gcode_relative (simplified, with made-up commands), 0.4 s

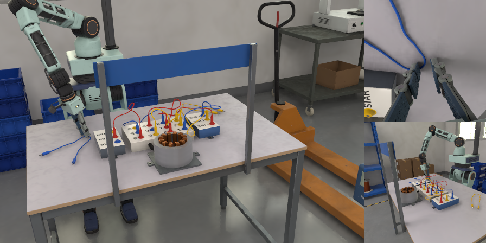R 404 -106 828, -11 24 -96, -90 -45 0, 24. Base. Camera 1983 -203 1546, -86 31 -41, 35 94 -3

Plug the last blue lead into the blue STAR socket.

G91 G1 X3.6 Y-6.6 Z31.7 A0.0 B0.0 C0.0 S23.8
